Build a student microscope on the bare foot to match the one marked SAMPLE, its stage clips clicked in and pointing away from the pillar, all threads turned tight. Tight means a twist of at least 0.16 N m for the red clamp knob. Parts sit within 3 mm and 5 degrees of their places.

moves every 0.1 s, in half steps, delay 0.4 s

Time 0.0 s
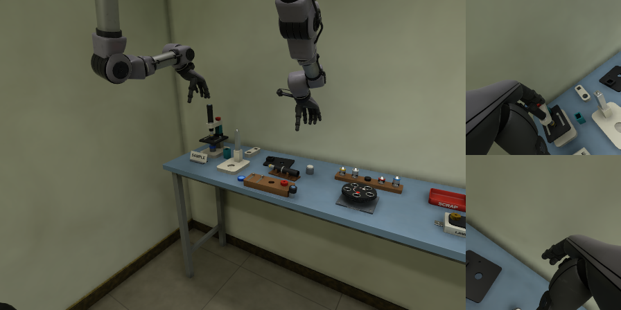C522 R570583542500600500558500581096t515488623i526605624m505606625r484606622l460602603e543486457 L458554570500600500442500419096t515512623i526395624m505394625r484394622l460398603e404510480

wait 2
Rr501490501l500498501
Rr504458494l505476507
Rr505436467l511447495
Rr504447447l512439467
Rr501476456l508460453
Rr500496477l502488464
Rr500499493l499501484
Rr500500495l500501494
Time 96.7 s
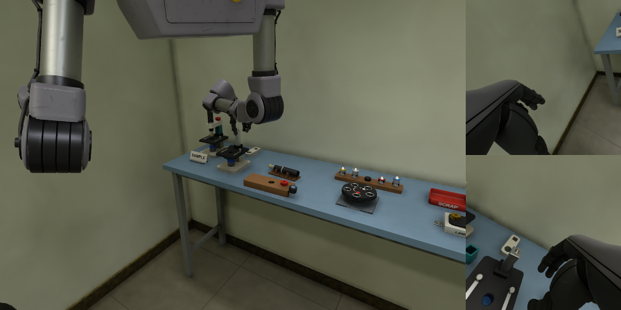C522 R504587551501600501575498566042t515518624i523575625m505576625r489540566l473538560e520543460 L369574451501600501545501411096t515512623i526395624m505394625r484394622l460398603e424534362

B501496503
B504485513
B509470526
B513457536
B515451541
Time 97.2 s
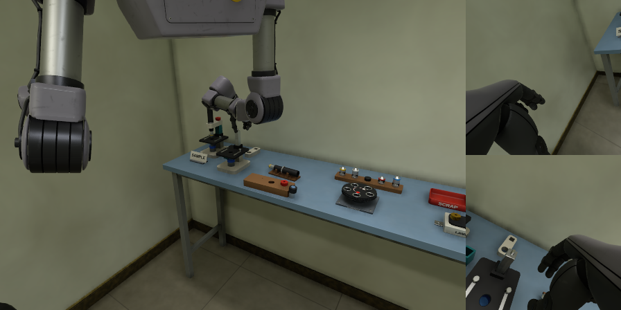C522 R504586551501600501576498565042t515518624i523575625m505576625r489540566l473538560e520543460 L369574451501600501545501411096t515512623i526395624m505394625r484394622l460398603e424534362

B515452540
R500500500 B512460533
B508473523
hold
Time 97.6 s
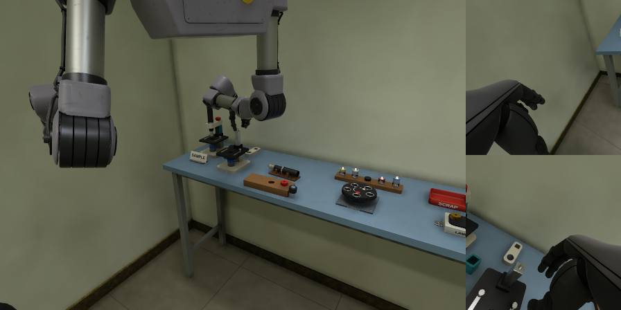C522 R503586565501600502570498572042t515518624i523575625m505576625r489540566l473538560e527543478 L376574454501600501552501415096t515512623i526395624m505394625r484394622l460398603e442533371

hold
hold
hold
hold
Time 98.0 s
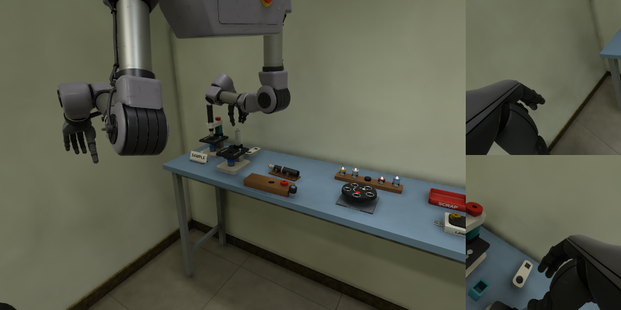C522 R501586579501600502563498577042t515518624i523575625m505576625r489540566l473538560e531543492 L384574458501600502560501420096t515512623i526395624m505394625r484394622l460398603e453533379

hold
R485526514500502500500
R471554528499506501500
R459572539499510501500
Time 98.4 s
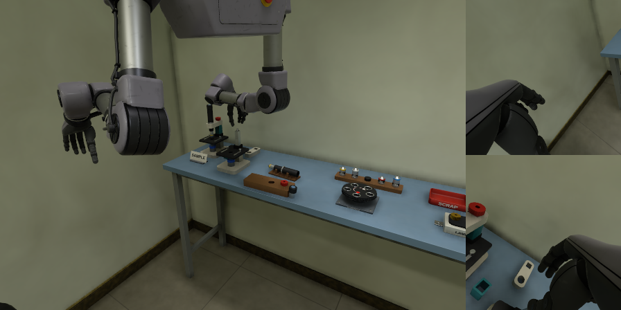C522 R500586579501600501563498577042t515518624i523575625m505576625r489540566l473538560e531543491 L384574457501600501560501420096t515512623i526395624m505394625r484394622l460398603e453534379

R455580543499510501500
R456580541499508501500
R464574534500508500500
R475562523
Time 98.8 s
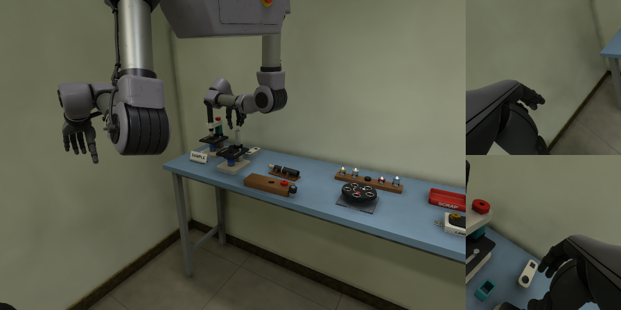C522 R496594582501600501566499575042t515518624i523575625m505576625r489540566l473538560e525543498 L384574457501600501560501420096t515512623i526395624m505394625r484394622l460398603e453534379

R484550512501502501500
R493530504500502503500
R499510501
hold
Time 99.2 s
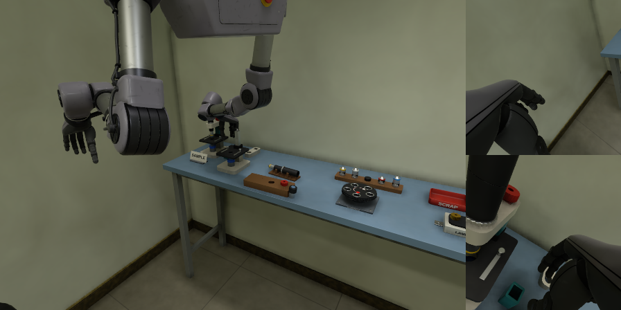C522 R488609590501600500570500571042t515518624i523575625m505576625r489540566l473538560e516542507 L384574457500600501560501420096t515512623i526395624m505394625r484394622l460398603e453534379

hold
R500520500
R500540500
R500542500500498500500
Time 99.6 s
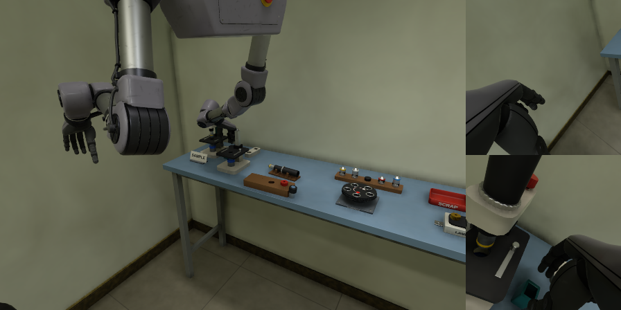C522 R486616592500600500571500570042t515518624i523575625m505576625r489540566l473538560e513541511 L384574457501600501560501420096t515512623i526395624m505394625r484394622l460398603e453534379

R500536500t500502500i500499500m500498500
R500528500t500503500
R500520500t501512498i500495499m500495498r500500499l500500499
Rt500502500i500498500m500498500r500501500l500499500
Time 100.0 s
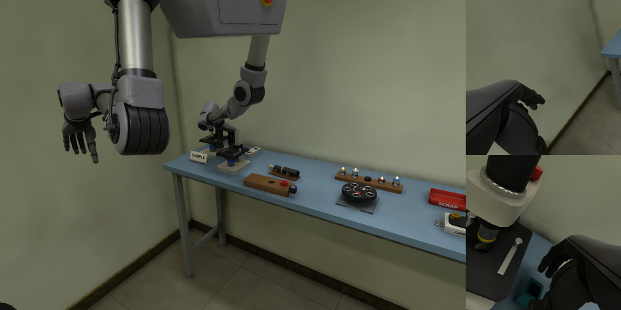C522 R486621592500600500571500570042t515518624i523575625m505576625r489540566l473538560e511540512 L384574457501600501560501420096t515512623i526395624m505394625r484394622l460398603e453534379

R500502500t500506499i500497500m500496499l500500499
Rt499496501i500500501m500501501r500500501l500500501
Rt499498501m500499501
Rt500501501i500497501m500497501
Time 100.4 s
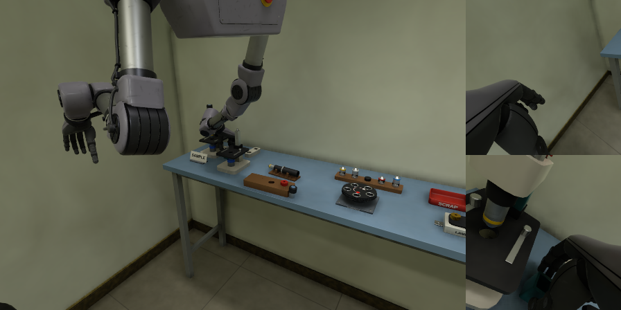C522 R486627592500600500571500571033t516525624i523572625m505572625r489540566l473538559e509539515 L384574457501600501560501420096t515512623i526395624m505394625r484394622l460398603e453534379

Rt500504500i499493500m500492500
Rt500505500m500494500
Rt500501500i499493500m500497500
Rt501510498i500495499m500496498r500500499l500500499
Rt503526491i499488496m500489495r500500497l500500497
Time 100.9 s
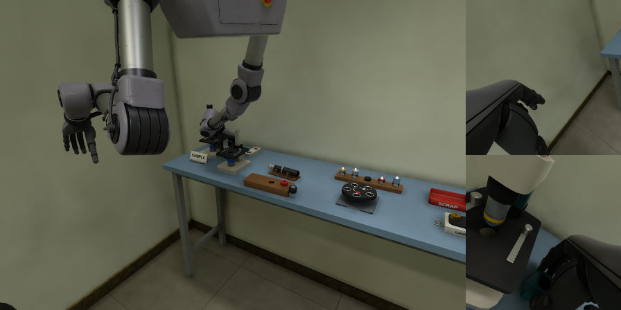C522 R486627592500600500571500571031t515524625i523570626m505570626r489540566l473538560e509539515 L384574457501600501560501420096t515512623i526395624m505394625r484394622l460398603e453534379

Rt505541482i499481492m500482491
Rt505542480i498479492m500481491r500500497
Rt505541480i498477491m500479490r500500497l500500498
Rr500500497l500500498
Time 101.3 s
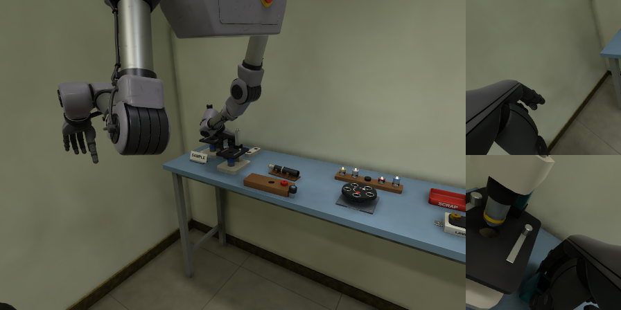C522 R486627592500600500571500571026t515525625i522566626m505566626r489540566l473538560e509539515 L384574457501600501560501420096t515512623i526395624m505394625r484394622l460398603e453534379

R500500500t505540482i498478492m500480491r500500497l500500498
Rt505538482i498479492r500500497l500500498
R500496500t505536484i498480493m500482492l500500498
R500476500t505534486i499482494m500483493r500501497l500501498
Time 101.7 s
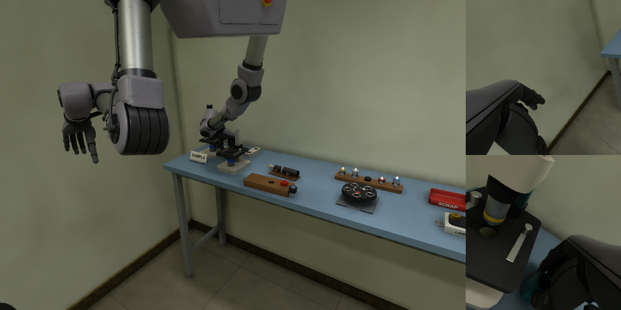C522 R486627592500600500571500571023t515528624i522566625m505566625r489540562l473538557e509539515 L384574457501600501560501420096t515512623i526395624m505394625r484394622l460398603e453534379

R501450499t504533487l500501498
R506422492500498500500t504532487i499483494m500484493l500501498
R512400483t504531488r500501499
R518390475500496500500l500501499
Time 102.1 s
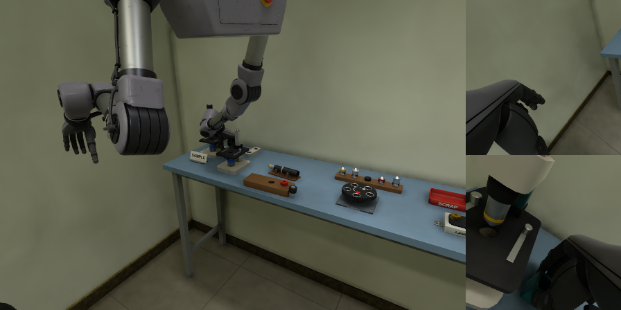C522 R486626592500600500571500571023t515527624i522566625m505566625r489540559l473538554e510540514 L384574457501600501560501420096t515512623i526395624m505394625r484394622l460398603e453534379

R522384468500492500500
R525384462500492497500
R527392458499492499500
R532410450499490499500t504533487r500501499l500501499
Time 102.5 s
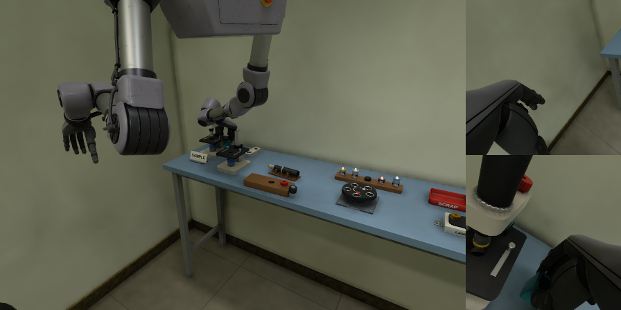C522 R487611590500600500570500572024t515527624i522566625m505566625r488541557l473539552e516542507 L384574457501600501560501420096t515512623i526395624m505394625r484394622l460398603e453534379

R538434444499488499500
R534468449499488499500
R528492460500490500500
R516504479
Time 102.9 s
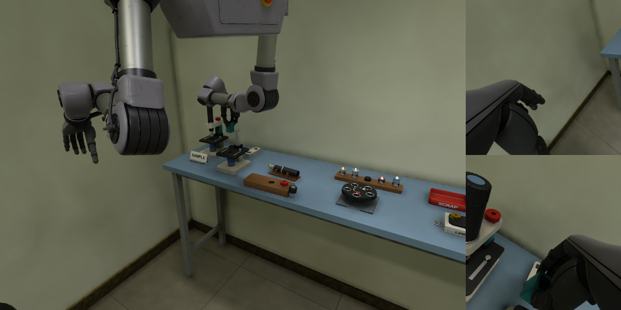C522 R492586582499600500566500576024t515527624i522566625m505566625r488542556l472540551e523543496 L384574457501600501560501420096t515512623i526395624m505394625r484394622l460398603e453534379

hold
R499500501
hold
R500502500
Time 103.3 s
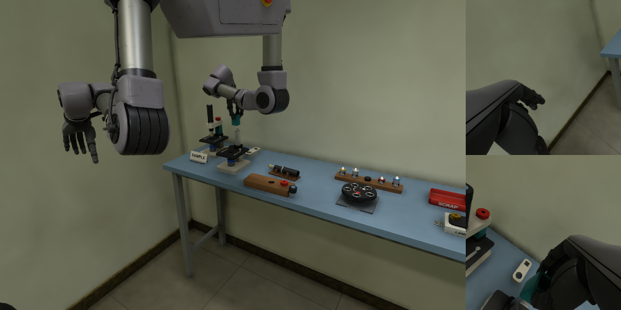C522 R499577571500600500559500581024t515527624i522566625m505566625r488543555l472540550e530543484 L384574457501600501560501420096t515512623i526395624m505394625r484394622l460398603e453534379

R499516499
R499530499500498497500
R499532499
R500528500500498500500
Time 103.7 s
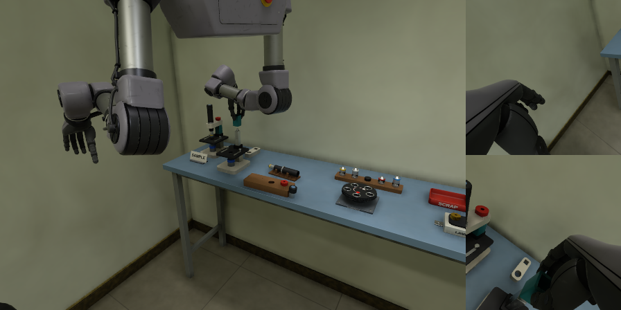C522 R500578570500600500559500581024t515527624i522566625m505566625r488543555l472540550e531542483 L384574457501600501560501420096t515512623i526395624m505394625r484394622l460398603e453534379

R500522500
R500518500
R500510500
R500504500
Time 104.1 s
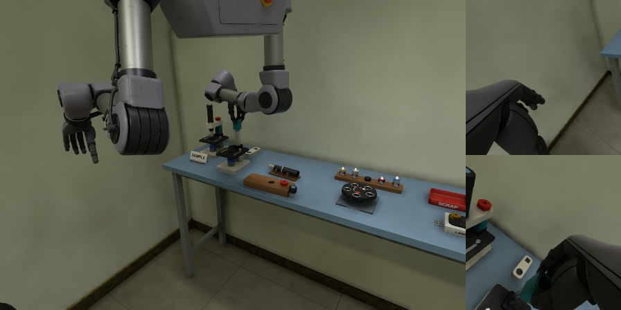C522 R500583570501600500558500582024t515527624i522566625m505566625r488543555l472540550e531542483 L384574457501600501560501420096t515512623i526395624m505394625r484394622l460398603e453534379

hold
Rt505533487i499482494m500483493
R500502500
R500518500
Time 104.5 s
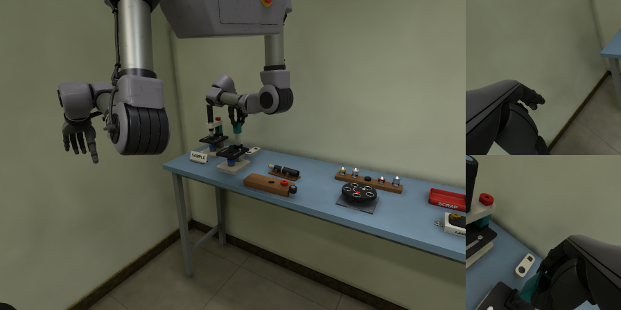C522 R500587570501600500557500582024t515527624i522566625m505566625r488543555l472540550e532542482 L384574457501600501560501420096t515512623i526395624m505394625r484394622l460398603e453534379

R500536500
R500546500
R499550499
R499542499
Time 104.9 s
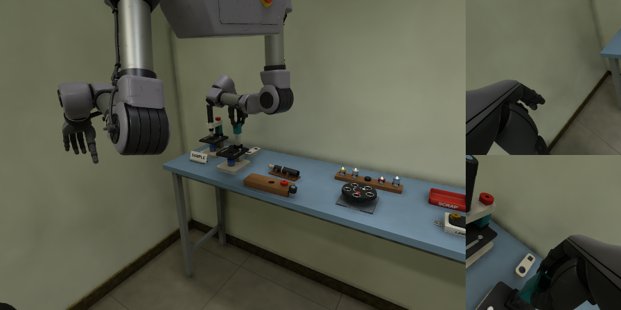C522 R500588570501600500557500582024t515527624i522566625m505566625r488543555l472540550e532542483 L384574457501600501560501420096t515512623i526395624m505394625r484394622l460398603e453534379

R500532500
R500522500
R499512499
R499504499
